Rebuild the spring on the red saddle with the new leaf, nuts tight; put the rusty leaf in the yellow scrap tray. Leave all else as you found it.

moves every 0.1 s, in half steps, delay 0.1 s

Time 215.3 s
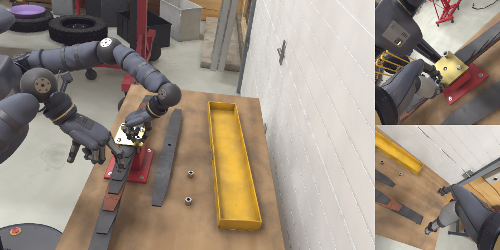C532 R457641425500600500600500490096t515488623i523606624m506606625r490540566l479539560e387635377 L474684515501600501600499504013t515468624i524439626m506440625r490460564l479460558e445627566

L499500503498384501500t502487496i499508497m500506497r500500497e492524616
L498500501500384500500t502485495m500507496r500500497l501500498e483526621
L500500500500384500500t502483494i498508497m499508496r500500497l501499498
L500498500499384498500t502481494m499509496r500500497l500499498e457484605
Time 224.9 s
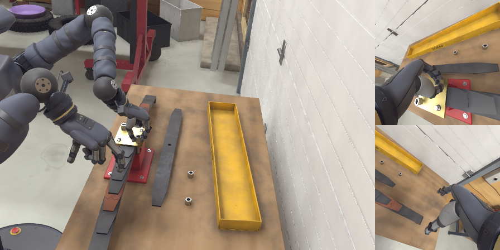C532 R457641425500600500600500490096t515488623i523606624m506606625r490540566l479539560e387635377 L473683515500600500430500429012t516467624i524441625m507439625r490457556l478458551e433604568

L500500500501390502500t501485495i498507498m499509496
L498500501501390502500t501484494i498508497m500510496
L498500501500400500500t501483494
L498500501500422500500e511524468
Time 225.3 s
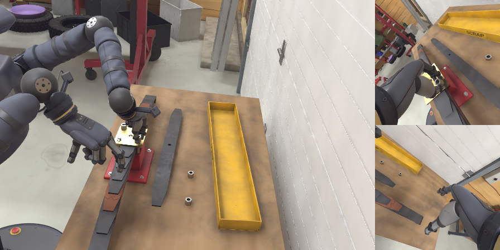C532 R458641425500600500600500490096t515488623i523606624m506606625r490540566l479539560e387635377 L473683515500600500501500400011t516466624i524441625m507439625r490457556l478458551e437610555

L498498501500450500500t500483494
L498494501500476500500
L498492501t500486495i499507498m499509496
L498486501t500484494i499508497m499510495
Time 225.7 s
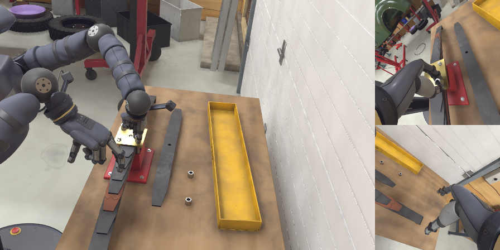C532 R458641425500600500600500490096t515488623i523606624m506606625r490540566l479539560e387635377 L473683515500600500525500403011t516467624i524441625m507439625r490457556l478458551e437612552

L498484501t500486495i499507498m499509496
L499484498t499489497i498505499m499508497
L500490500
hold
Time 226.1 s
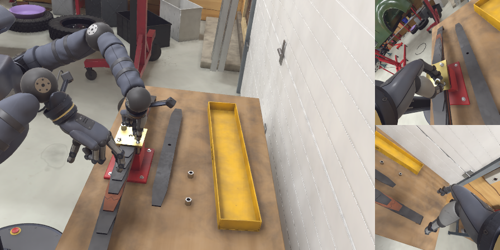C532 R457641425500600500600500490096t515488623i523606624m506606625r490540566l479539560e387635377 L473680515500600500524500403012t515467624i524442625m506439625r490457556l478458551e437610552

Li499505498
hold
hold
L506494508500520500500t500489497i500503499m500507497
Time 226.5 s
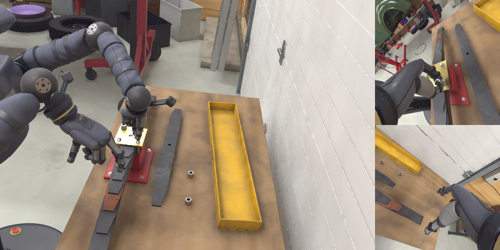C532 R457641425500600500600500490096t515488623i523606624m506606625r490540566l479539560e387635377 L473679515500600500524500403012t515468624i523442625m506440625r490457556l478458551e437610553

L515490517500544500500t500491497m500506497
L528492533500572500500t500492498i500502499m500505498
L537496546500592500500t500493498e484470575
L549498561500604500500i499501499e482474601
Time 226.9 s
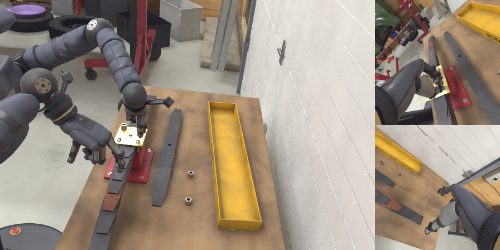C532 R457641425500600500600500490096t515488623i523606624m506606625r490540566l479539560e387635377 L478678520500600500485500401012t515468624i524442625m506439625r490457556l478458551e435606563

L559498571500608500500e477486624
L566500577500610500500t500492498i499502500e475504641
L567504578499610498500e469522648
L563514576499606498500e473558650
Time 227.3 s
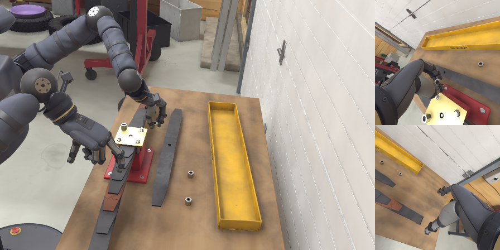C532 R457641425500600500600500490096t515488623i523606624m506606625r490540566l479539560e387635377 L492678536499600500414500450013t515468624i523441625m506439625r490457556l478458551e430606590

L559526573500602500500e474580634
L556538566500590500500e477578601
L549548558497576499500e483566569
L543554550497570499500
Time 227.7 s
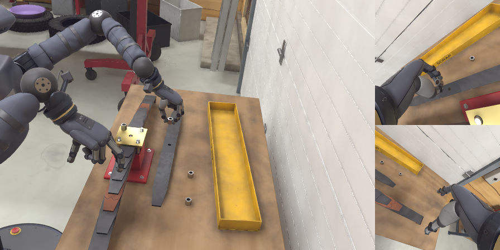C532 R457641425500600500600500490096t515488623i523606624m506606625r490540566l479539560e387635377 L502684549499600501400499508013t515468624i523441626m506439625r490457556l478458551e426622612

L540554547499566498500
L538552544499564498500
L534552541500562500500e512588514
L533554539500564500500e517602503
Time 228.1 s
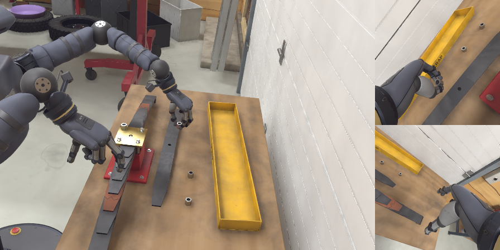C532 R457641425500600500600500490096t515488623i523606624m506606625r490540566l479539560e387635377 L510695558500600500415499553013t515468624i523441626m506439625r490457556l478458551e427637617

L530564537500568500500e526606485
L527570531499572498500e533602459
L517568520499558498500e533580454
L508558512499534498500e519554466
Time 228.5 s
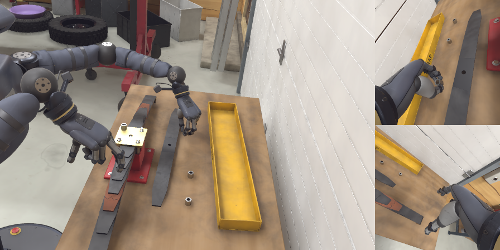C532 R457640425500600500600500490096t515488623i523606624m506606625r490540566l479539560e387635377 L516709565499600500450500586013t515468624i523441626m506439625r490457556l478458551e433657611

L505538506501516497500e508530480
L502520504t499495499i500501499m500504498e504512491
L500510500t499496499r500501501l500500501e501504497
Lr500501502
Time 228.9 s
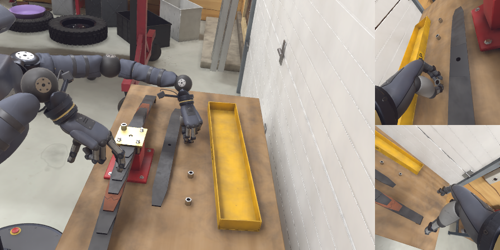C532 R457641425500600500600500490096t515488623i523606624m506606625r490540566l479539560e387635377 L517717567500600500459500591013t514468624i523441625m506439625r490457556l478458551e434661608

hold
Ll501501501
Lm500503499
Lt500498499m500501499
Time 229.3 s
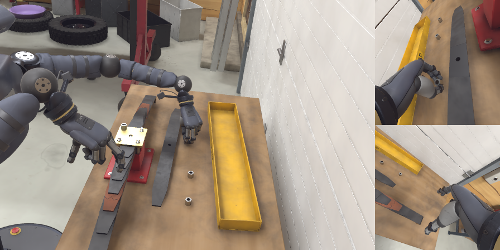C532 R457641425500600500600500490096t515488623i523606624m506606625r490540566l479539560e387635377 L517717566500600500459500591013t514468624i524441625m506439625r490458558l478459552e434661608

Lt500501500i500499500m500499500l499499499
L500496500t500502500i500498500m500498500
L500488500t500503500i500497500m500497500
L498468501500502500500t500504500i500496500m500496500
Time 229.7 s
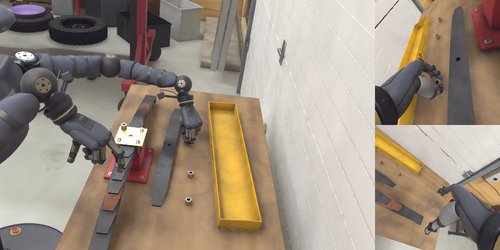C532 R457641425500600500600500490096t515488623i523606624m506606625r490540566l479539560e387635377 L517715566500600500459500591018t514471624i524439625m506436625r490458558l477458552e434661608

L495448498500506500500t500507500i500491500m500493500r500500502l501501502
L481426489500528500500t501505500r500501505
L465414480501556502500r500500504l501502505
L441406467501584502500r500500503l500501503e522456469
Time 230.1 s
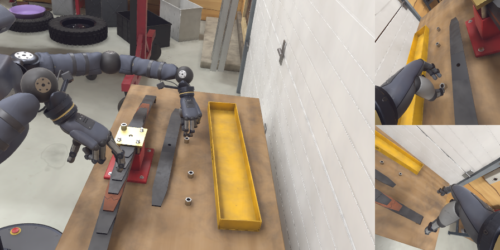C532 R457641425500600500600500490096t515488623i523606624m506606625r490540566l479539560e387635377 L513702565500600500479500598031t515476624i524431625m506430625r490458562l478460554e435656607

L417406452500604500500r500500502l500500503e523456466
L400408445500614500500i500499500r500500502l500500502e519460466
L391412441499616503500e519464461
L389432440499616503500r500501501l501500502e516470465
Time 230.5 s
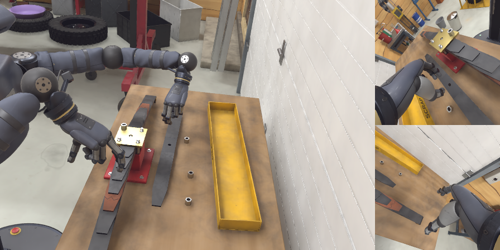C532 R457641425500600500600500490096t515488623i523606624m506606625r490540566l479539560e387635377 L494682554501600500554500584032t515477624i524430625m506430625r490458564l478460558e439647601

L390456437501616502500r500501501e512464467
L391478439501616502500l501500501e509448469
L391494441502614504500r500501501l500501501e504434464
L404498448501610502500e502422456
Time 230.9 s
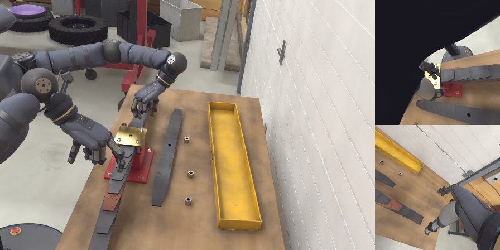C532 R458641425500600500600500490096t515488623i523606624m506606625r490540566l479539560e387635377 L471676541501600500599499516032t515477624i524430625m506430625r490459565l479460559e441637594

L421500459501602502500e500424451
L446506473501576502500e497440459
L470516486500544504500e497462472
L488526495499520503500e500488487
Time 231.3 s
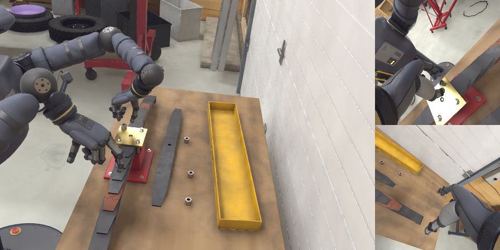C532 R457641425500600500600500490096t515488623i523606624m506606625r490540566l479539560e387635377 L459678534500600500592500461032t515477624i524430625m506430625r490460566l478461560e440624586

L497538499e504508496
L500534500
L500520500
L500508500
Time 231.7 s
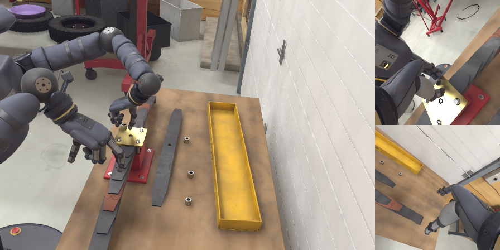C532 R458641425500600500600500490096t515488623i523606624m506606625r490540566l479539560e387635377 L459684534500600500591500458032t515477624i524430625m506430625r490460566l478461560e441626586

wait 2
Lt500499500m500501500
Lt500495500i500503500m500504500
hold
Lt500496500i500503500m500504500
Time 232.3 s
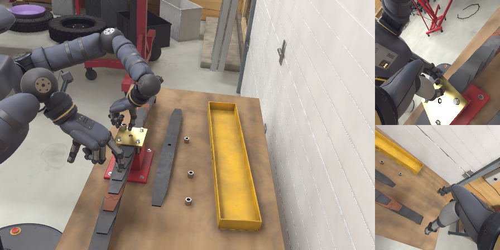C532 R457641425500600500600500490096t515488623i523606624m506606625r490540566l479539560e387635377 L459684534500600500591500458026t515473624i524432625m506433625r490460566l478461560e441626586

Lt500496500i500503500m500504500
Li500503500m501504500
Lt500497500i500503500m501504500
Lt500497500i500503500m500504500
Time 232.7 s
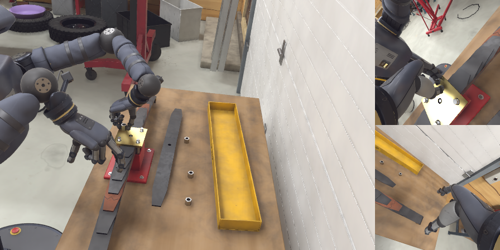C532 R457641425500600500600500490096t515488623i523606624m506606625r490540566l479539560e387635377 L459684534500600500591500458017t515469624i524436625m507438625r490460566l478461560e441626586

Lt500496500i500503500m500499500
Lt500501500i500503501m500499500
Li500504501
Lt500493498i500502499m500505498
Lt502482495i499507497m499509497r500500498l501500498
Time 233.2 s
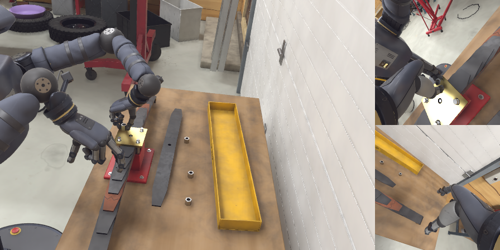C532 R457641425500600500600500490096t515488623i523606624m506606625r490540566l479539560e387635377 L459684534500600500591500458015t515468624i524438626m507438625r490460566l478461560e441626586

Lt502479493i498508496m499510496r500500497
Lr500500497l501499497
L498500501500492500500t502481493i498510497m500509497r500500497
L498500501500482500500t502481493r500500497l501500497
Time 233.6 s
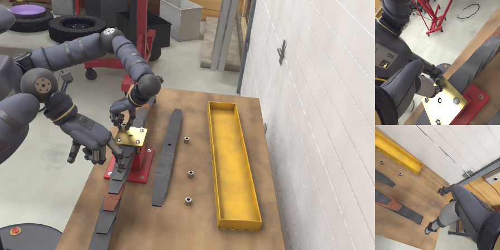C532 R457641425500600500600500490096t515488623i523606624m506606625r490540566l479539560e387635377 L459684534500600500592500460012t515466624i523438625m506440625r490460562l479460557e441626586

L498500501500464500500t502479492m500509496r500500497l500500498
L498500501500446500500t503476491i498512496m500510495r500500497l500500498e491500527
L498500501500436500500t503474489i498513495m500511495r500499497l500500498
L498500501500432500500l500499498e483498542
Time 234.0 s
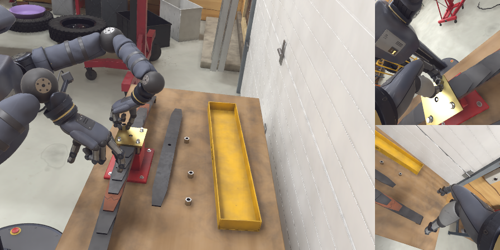C532 R458641425500600500600500490096t515488623i523606624m506606625r490540566l479539560e387635377 L459684534500600500600500494011t514466624i523439625m506440625r490460559l479460554e439627591

L498500501500432500500r500499498l500499498
L496500502500432500500
L496500502500432500500e473498552
L496500502500434500500t505473489i498511496r499499499l500499499
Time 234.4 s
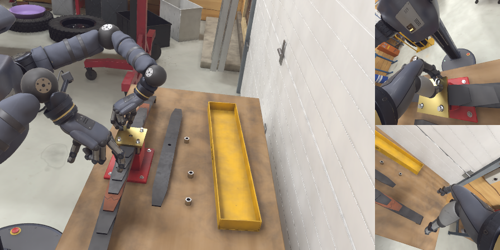C532 R458641425500600500600500490096t515488623i523606624m506606625r490540566l479539560e387635377 L459684534500600501590500543011t513466624i524439625m507440625r491459557l479459552e435627601

L498500501500434500500e467494550
L497500499500432500500e465506556
L496500500499432498500
L496500500499434498500
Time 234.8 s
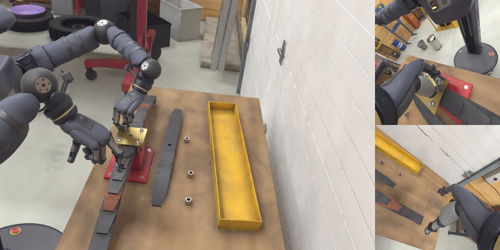C532 R458641425500600500600500490096t515488623i523606624m506606625r490540566l479539560e387635377 L459684535500600500560500580011t513466624i524439625m507440625r490458556l478458551e428627612

L496500500500446500500
L497500499500460500500
L497502499500478500500t507473489m499512494r500499499
L497500499500492500500
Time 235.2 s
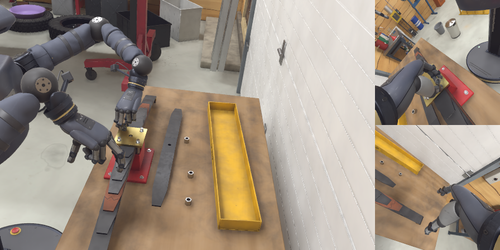C532 R457641425500600500600500490096t515488623i523606624m506606625r490540566l479539560e387635377 L459684535500600500533500595011t513466624i524439625m507440625r490458556l478458551e423627618

hold
hold
L497500499500484500500
L496500497500464500500t506475490i498510497m499511495e478490518
